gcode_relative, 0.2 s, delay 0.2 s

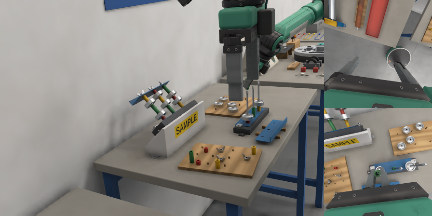R 582 -272 200, 46 -5 -88, -12 -99 0, 15. L 392 580 453, 0 0 -100, 0 -100 0, 110. Base. Camera 263 1134 611, 43 -84 -32, -90 -43 -10

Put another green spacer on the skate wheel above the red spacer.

T1 G91 G1 X0.2 Y-0.1 Z-14.7 A0.0 B0.0 C0.0 S0.0
T2 G91 G1 X-0.4 Y0.0 Z0.1
